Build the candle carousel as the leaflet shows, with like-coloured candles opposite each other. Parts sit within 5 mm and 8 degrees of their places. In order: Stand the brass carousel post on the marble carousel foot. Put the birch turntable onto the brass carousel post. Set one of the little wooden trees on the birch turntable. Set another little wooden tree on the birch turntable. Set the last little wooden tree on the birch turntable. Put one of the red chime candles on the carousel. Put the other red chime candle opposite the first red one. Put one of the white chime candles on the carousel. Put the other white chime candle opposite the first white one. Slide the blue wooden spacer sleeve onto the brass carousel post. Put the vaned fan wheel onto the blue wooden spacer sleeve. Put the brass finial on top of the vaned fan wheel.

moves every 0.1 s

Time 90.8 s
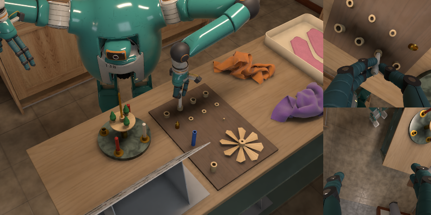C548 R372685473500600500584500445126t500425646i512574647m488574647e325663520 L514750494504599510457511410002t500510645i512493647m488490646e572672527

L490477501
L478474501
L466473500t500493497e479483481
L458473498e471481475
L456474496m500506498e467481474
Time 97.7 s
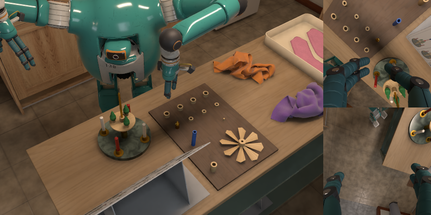C548 R372685473501600500584500445126t500425646i512574647m488574647e325662520 L505722467501600506481506402028t500523645i512478646m488478647e558661516

L538533479499495499500
L535534477499496500500
L532535474500496500500
L527535474500497500500e500516491
L521533475499498499500e497515489
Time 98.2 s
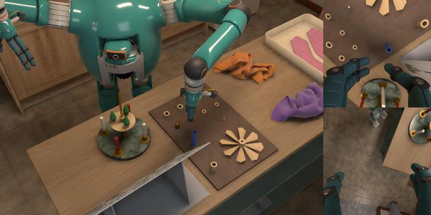C548 R372686473500600500584500445126t500425646i512574647m488574647e325663520 L524741454500600506489506401028t500523645i512478646m488478647e562671514

L514528480499498499500e496513490
L507521486
L502512492
hold
hold
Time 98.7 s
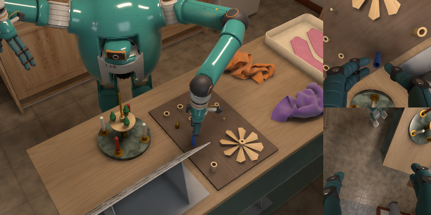C548 R372686473500600500584500445126t500425646i512574647m488574647e325663520 L528750448501600506490506401028t500523645i512478646m488478647e560676509

hold
L500500500
L500501500t500496500i500504500m500504500
L498504499t500498500i500502500m500502500
L497508498t500495499i500504499m500504499
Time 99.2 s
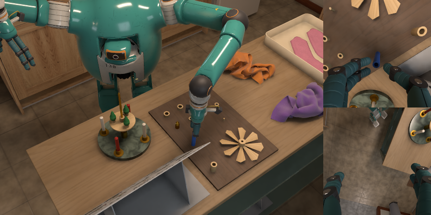C548 R372685473500600500584500445126t500425646i512574647m488574647e325662520 L527751448501600505490505401023t500520645i512480646m488480647e560676509

L498512499t500499500i500501500m500501500
L499513500500500501500t500496499i500503499m500503499
L500511500t500500501i500500501m500501500
L500507500t500497499i500502499m500503499
L500504500t500499500i500500501m500500501
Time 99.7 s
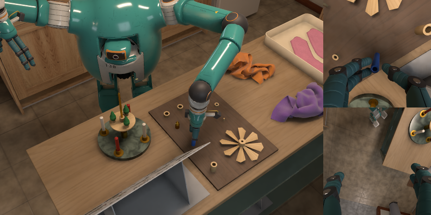C548 R372685473500600500584500445126t500425646i512574647m488574647e325663520 L527757448500600505490505401018t500517645i512482646m488483646e560679508

Lt500501501
Lt500502501
hold
Lt500496500i500505500m500505500
Lt500495500i500506500
Lt500495500i500506500m500506500
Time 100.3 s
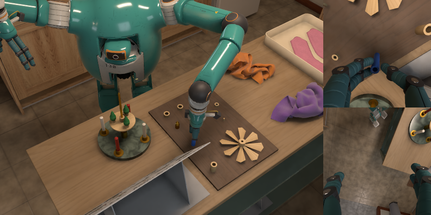C548 R372685473500600500584500445126t500425646i512574647m488574647e325662520 L527757448500600505490505401012t500515646i512486647m488486647e560679508

Lt500495500i500506500m500506500
Lt500495500i500506500m500506500
Lt500499500i500501500m500506500
Lt500496498i500504498m500503498
Lt500492496i500506497m500505497
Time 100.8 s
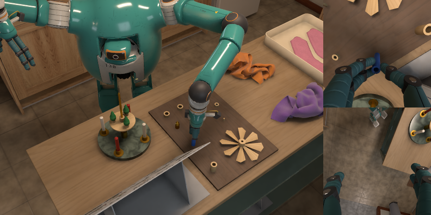C548 R372686473500600500584500445126t500425646i512574647m488574647e325662520 L527757448500600505490505401007t500513646i512489647m488490647e560679508

Lt500488494i500509496m500507496
hold
L500499500i500509496
L500492500t500490496
L499483500
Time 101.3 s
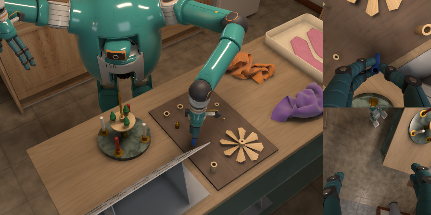C548 R372686473500600500584500445126t500425646i512574647m488574647e325663520 L527755447500600505490505401004t500511645i512490646m488490646e560679508

L494475501
L487470502
L476465503
L467461504
L462460505e481478494
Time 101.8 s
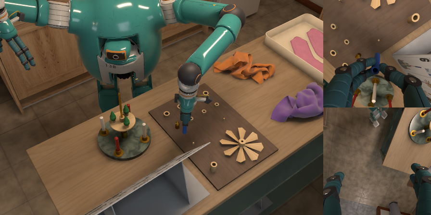C548 R372686473500600500584500445126t500425646i512574647m488574647e325662520 L515736449500600505490505401004t500511645i512490646m488490646e556671508

L460460505
L460461506
L460462506
L459463506
L458463505
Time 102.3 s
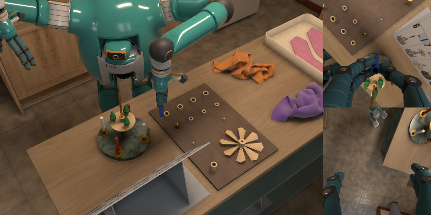C548 R372685473500600500584500445126t500425646i512574647m488574647e325663519 L493716452500600505491505401004t500511645i512490646m488490646e544661505

L458463506
L458464506
L457465506e462482495
L457467505e461482498
L459471505
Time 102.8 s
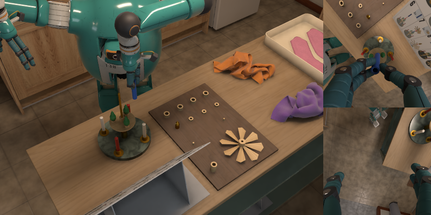C548 R372685473500600500584500445126t500425646i512574647m488574647e325663520 L470697454500600505491505401004t500511645i512490646m488490646e525651502

L462476505
L471485504
L480493502
L490498500500500500500
hold
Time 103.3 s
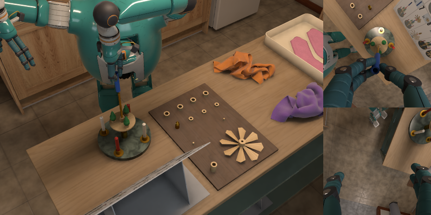C548 R372686473500600500584500445126t500425646i512574647m488574647e325663519 L459691456500600505491505401004t500511645i512490646m488490646e512649502

hold
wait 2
L500501500
L501503500
L501504500501500501500
L501505500
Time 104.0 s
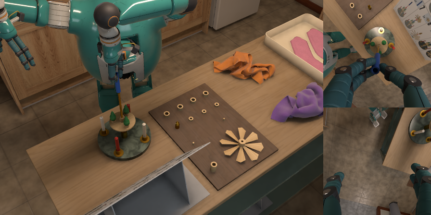C548 R372685473500600500584500445126t500425646i512574647m488574647e325663520 L459692456500600506491506401004t500511645i512490646m488490646e513649501

L501506500
L501506500
L500505500
L500505500
L500505500
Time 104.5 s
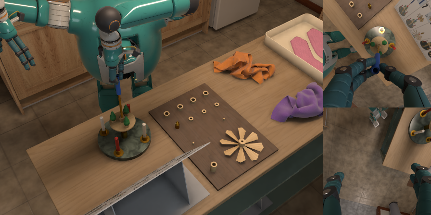C548 R372685473500600500584500445126t500425646i512574647m488574647e325663520 L459695456500600506490506401004t500511645i512490646m488490646e514650501

L500505500
Li500508497m500508497
hold
hold
L500507500
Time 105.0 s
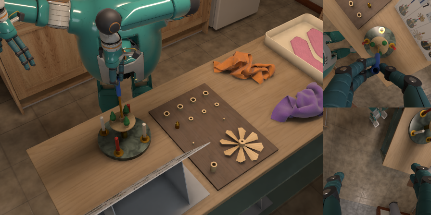C548 R372685473500600500584500445126t500425646i512574647m488574647e325663520 L459696456500600506490506401004t500511645i512490646m488490646e514651500

L500514500
L501522500
L500527500
L500537500
L500543500
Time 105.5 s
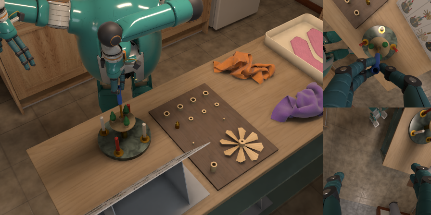C548 R372685473500600500584500445126t500425646i512574647m488574647e325663520 L459709456500600506490506401004t500511645i512490646m488490646e518655498

L500541500
L500532499
L500522500
L500515500
L500509500
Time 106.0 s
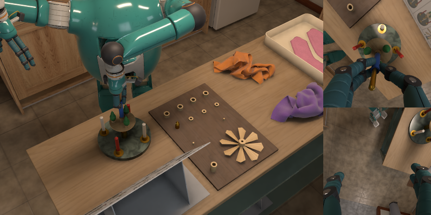C548 R372685473500600500584500445126t500425646i512574647m488574647e325663520 L459725456500600506490506401004t500511645i512490646m488490646e520662495

L500506500
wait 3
Lt500495498i500504498m500504498
Lt500501500i500501500m500501500
Lt500502500i500498500m500498500
Lt500503500i500497500m500497500
Lt500503500i500496500m500496500
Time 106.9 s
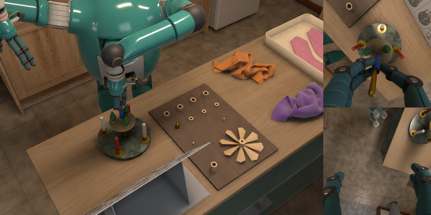C548 R372686473500600500584500445126t500425646i512574647m488574647e325663519 L459726456499600506490506401008t500514645i512488647m488489646e520662495

Lt500508500i500491500m500491500
Lt500515500i500484500m500484500
Lt500512500i500487500
Lm500491500
hold
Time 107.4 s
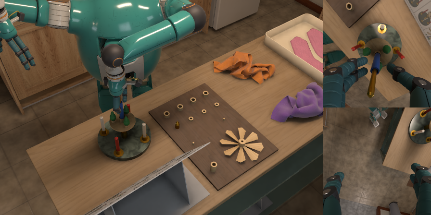C548 R372685473500600500584500445126t500425646i512574647m488574647e325663520 L459726456499600506490506401038t500528645i512473647m488473647e520662495

Lt500501500
hold
L500495500
L500487500
L502483500
L506485500e502491505
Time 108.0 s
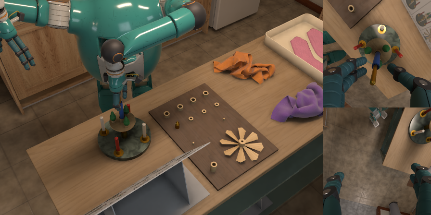C548 R372685473500600500584500445126t500425646i512574647m488574647e325663520 L460721456499600506490506401040t500529645i512472647m488472647e520661495

L516491499
L530499497
L543507496
L551513496
L553516496
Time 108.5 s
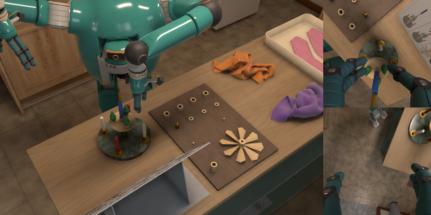C548 R372686473501600500584500445126t500425646i512574647m488574647e325663519 L480723454499600506490506401040t500529645i512472647m488472647e534661499

L554517495499500500500
L553517495e534508515
L552517496
L553518496
L553520495499500499500
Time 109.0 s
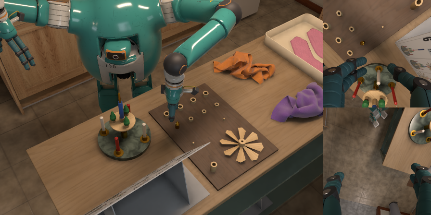C548 R372686473501600500584499445126t500425646i512574647m488574647e325663520 L509733452499600505490505401040t500529645i512472647m488472647e552666507

L553519495
L552519495
L552520495499500500500e520510515
L552521495e517510513
L553521495e516512513
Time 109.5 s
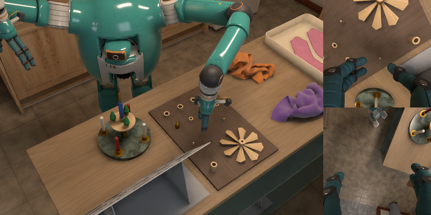C548 R372686473500600500584500445126t500425646i512574647m488574647e325663519 L537744450500600504490504401040t500529645i512472647m488472647e564673515

L551520495499500500500e513512510
L551521496
L551523496499500499500
L548523496499500499500
L544523496
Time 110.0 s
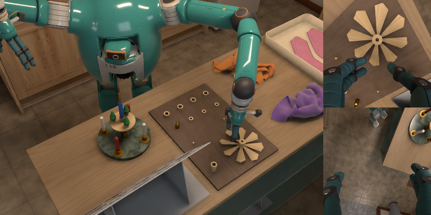C548 R372686473500600500584500445126t500425646i512574647m488574647e325663520 L564756448500600503490503401040t500529645i512472647m488472647e570681519

L534520497
L523517498
L511511498
hold
hold
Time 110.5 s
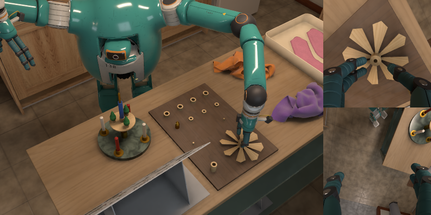C548 R372685473500600500584500445126t500425646i512574647m488574647e325663520 L573762447500600503490503401040t500529645i512472647m488472647e570686518

hold
hold
L502504500499500500500t500499500i500501500m500501500
L504509500t500495499i500504499m500504499
L503512501t500499500i500501500m500501500
L501511500t500495499i500504499m500504499
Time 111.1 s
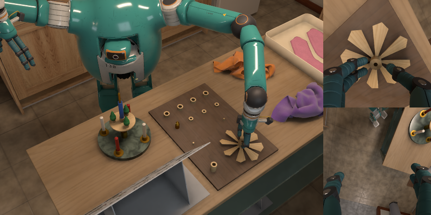C548 R372686473500600500584500445126t500425646i512574647m488574647e325663520 L574765447500600502490502401035t500526645i512474646m488474646e571687518

L500509500t500499501i500502501m500502501
L500507500t500497500i500502500m500502500
Lt500500501
hold
Lt500501500
hold
Lt500495500i500503500m500503500
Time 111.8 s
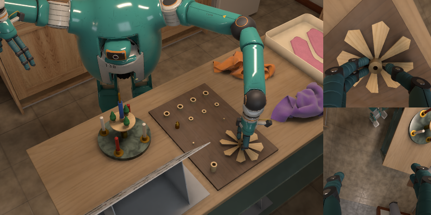C548 R372685473500600500584500445126t500425646i512574647m488574647e325663520 L574768447500600502490502401031t500525645i512476646m488476646e571688518

Lt500495500i500504500m500504500
Lt500495500i500504500
Lt500495500i500504500m500504500
Lt500495500i500504500m500504500
Lt500495500i500504500m500504500
Lt500499500i500499500m500499500
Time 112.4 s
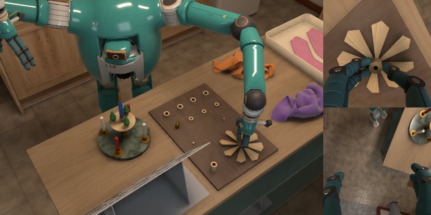C548 R372685473500600500584500445126t500425646i512574647m488574647e325663520 L574768447500600502490502401019t500517646i512482647m488481647e571688518

Lt500495498i500503499m500503499
Lt500490496i500507498m500507498
Lt500487494i500510496m500511496
L500499500t500488495
L500492500t500488495i500510496
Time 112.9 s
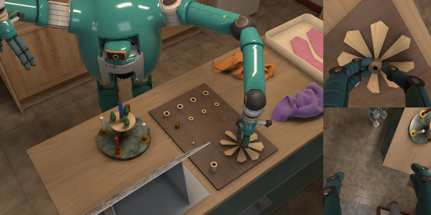C548 R372686473500600500584500445126t500425646i512574647m488574647e325663520 L574768447500600502490502401016t500516645i512482646m488482646e571688518

L499484500i500510497m500510497
L494477500
L486473501
L475469501e497480503
L466466502
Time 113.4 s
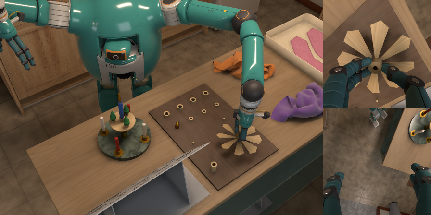C548 R372686473500600500584500445126t500425646i512574647m488574647e325663520 L568756447500600501490501401016t500516645i512482646m488482646e570682519

L461464503
L459464504
L458466504501500500500
L457467504
L456468504
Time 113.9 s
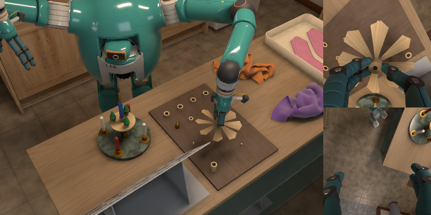C548 R372685473500600500584500445126t500425646i512574647m488574647e325663519 L546737449501600501490501401016t500516645i512482646m488482646e567672519

L457469504
L455468503
L456470504e482482491
L455470504e479482489
L454471504500501500500e477483488
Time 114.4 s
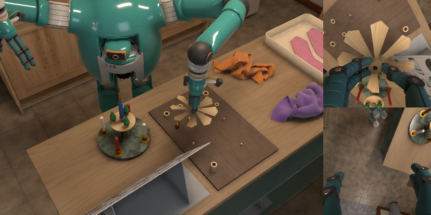C548 R372685473500600500584500445126t500425646i512574647m488574647e325662520 L522720451500600501490501400016t500516645i512482646m488482646e558663515

L453473504e475483488
L453474504e474485488
L452475504e472486488
L452476504
L450479505
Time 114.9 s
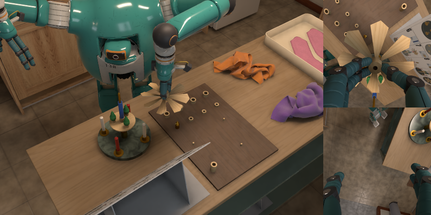C548 R372685473500600500584500445126t500425646i512574647m488574647e325662520 L496706453500600501489501401016t500516645i512482646m488482646e544655508

L449483505
L448487504
L448492504
L452498504
L457503504
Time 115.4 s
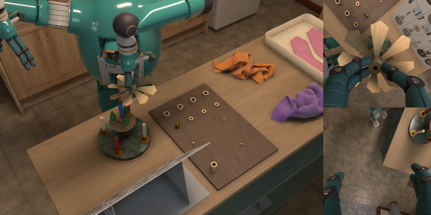C548 R372686473500600500584500445126t500425646i512574647m488574647e325662520 L469700455501600501489502401016t500516645i512482646m488482646e524651502

L469506503
L480506502
L491503501
L497501500
hold
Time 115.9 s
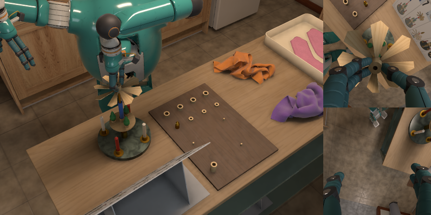C548 R372685473500600500584500445126t500425646i512574647m488574647e325662520 L459702456500600501489501401016t500516645i512482646m488482646e517652500

hold
L501503500502502501500
L502506499502504501500e502502499
L502507499
L501505500501501500500
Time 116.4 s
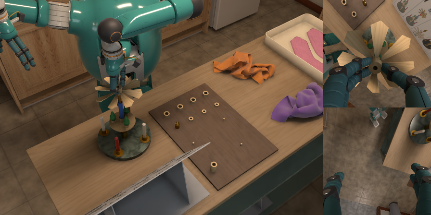C548 R372686473500600500584500445126t500425646i512574647m488574647e325663519 L459705455499600503486503401016t500516645i512482646m488482646e518653499

L500504501
L500506500
L500510500
L500514500
L500519500
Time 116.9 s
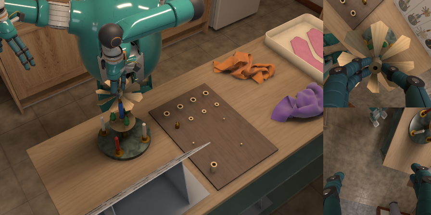C548 R372686473500600500584500445126t500425646i512574647m488574647e325663519 L459710456499600504486504401016t500516645i512482646m488482646e518655499

L500521500
L500517500
L500511500
L500506500
L500504500
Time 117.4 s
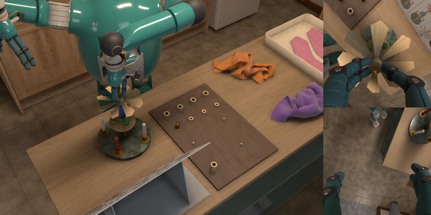C548 R372685473500600500584500445126t500425646i512574647m488574647e325663519 L459717456499600504486504401016t500516645i512482646m488482646e520657497

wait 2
Lt500494498i500505498m500506498
Lt500501500i500501500m500501500
Lt500502500i500498500m500498500
Lt500502500i500497500m500497500
Lt500503500i500496500m500496500
Lt500509500i500492500m500492500
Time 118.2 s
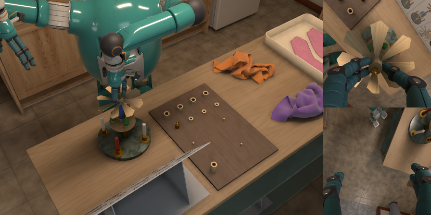C548 R372686473500600500584500445126t500425646i512574647m488574647e325663519 L459717456499600504486504401022t500518645i512479646m488479646e520658497

Lt500512500
Lt500512500
hold
hold
L500496500t500500501
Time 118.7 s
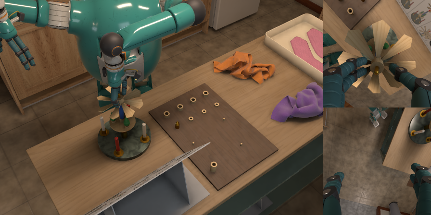C548 R372685473500600500584500445126t500425646i512574647m488574647e325663519 L459717456499600504486504401042t500532645i512473646m488472646e520658497

L501489500t500498500
L505483502t500497500
L512481504
L524484506
L536491508
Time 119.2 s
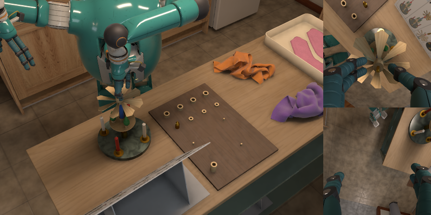C548 R372685473501600500584499445126t500425646i512574647m488574647e325663519 L464709457499600504486504401040t500530645i512473646m488472646e524654500

L543502509500499500500
L546513510e541501517
L545522511500499499500e540504518
L542528510499499499500
L538535509
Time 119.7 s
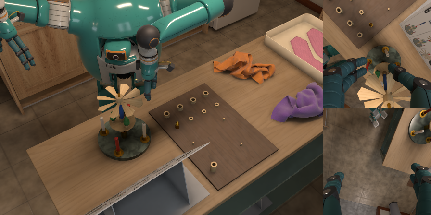C548 R372685473501600500584499445126t500425646i512574647m488574647e325663519 L488717463500600503487503401040t500530645i512473646m488472646e545656508

L536539508500499500500
L532541507500499500500
L530543507
L526545507499499499500
L523546506
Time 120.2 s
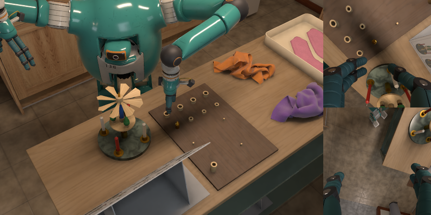C548 R372685473501600500584500445126t500425646i512574647m488574647e325663519 L505740467500600502489502401040t500530645i512473646m488472646e560667514

L520545505500499500500e512515504
L516543504
L510534503
L505525502
L502514500
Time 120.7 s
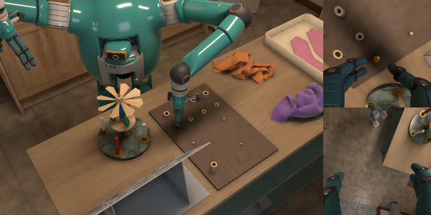C548 R372685473500600500584500445126t500425646i512574647m488574647e325663519 L512760469500600502489502401040t500530645i512473646m488472646e564674514

L500506500
L500501500
hold
hold
L499506499499499500500t500495500i500504500m500505500
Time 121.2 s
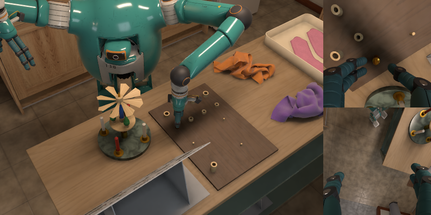C548 R372685473500600500584500445126t500425646i512574647m488574647e325663519 L512761469500600502490502401040t500529645i512473646m488472646e564675514

L498513499
L499517500500499500500t500495500i500504500
L500517499t500495500i500504500m500505500
L500514499t500496500i500504500
L500510500t500498500i500501500m500501500
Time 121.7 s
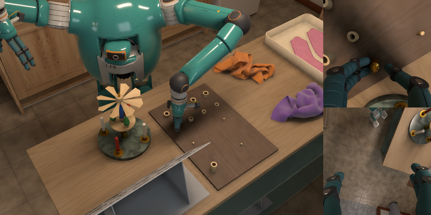C548 R372686473500600500584500445126t500425646i512574647m488574647e325663519 L512770469500600501491501400026t500522645i512479646m488479646e563679511

L500505501t500494498i500504499m500504499
Lt500498500i500501500m500501500
L500500500t500494498i500504499m500505499
Lt500502501i500500501m500500501
Lt500498501i500502501m500503501
Lt500498501i500503501m500503501
Lt500496500i500505500m500505500
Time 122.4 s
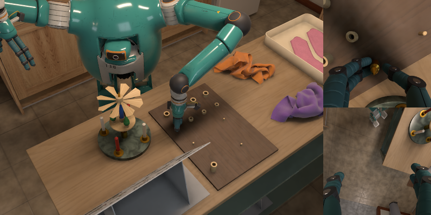C548 R372685473500600500584500445126t500425646i512574647m488574647e325663519 L512770469500600501491501400017t500517645i512482647m488483647e563680511

Lt500495500i500505500m500506500
Lt500496500i500505500m500506500
Lt500496500i500502500m500501500
Lt500499499i500502499m500502499
Lt500495498i500505498m500505498
